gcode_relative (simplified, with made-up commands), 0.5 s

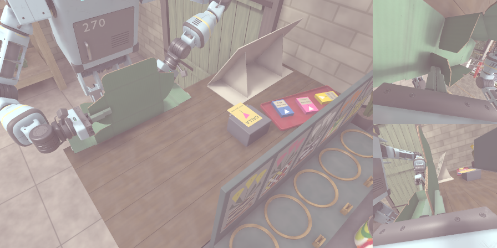R 436 -190 146, 0 100 0, 100 0 -2, 2. L 318 68 40, -1 -71 -71, -1 -71 71, 0. Base. Camera 1097 -353 736, -54 42 -73, 61 79 0

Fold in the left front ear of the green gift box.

T1 G91 G1 X0.0 Y0.0 Z0.0 A0.0 B0.0 C0.0 S0.0
T2 G91 G1 X-6.6 Y-49.5 Z-0.4 A0.0 B0.0 C0.0 S5.0
